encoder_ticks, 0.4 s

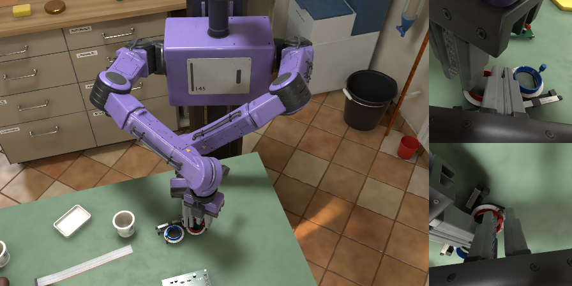R joints 113 14 63 74 90 92 -130, 570 -54 47, 1 0 -100, 44 90 0, 15. L joints 111 -8 58 93 17 90 95, 571 -98 38, 91 2 -41, 2 -100 1, 3. Torso joints 648. Base. Camera 1233 -44 1129, -66 2 -75, 3 100 0
3337,2211,2761,2888,3072,3098,568,15,3313,1956,2703,3101,2238,3070,3129,3,648,0,0,2048

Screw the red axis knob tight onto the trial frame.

3334,2212,2764,2887,3069,3102,1188,0,3313,1955,2702,3101,2238,3070,3129,0,648,0,0,2048
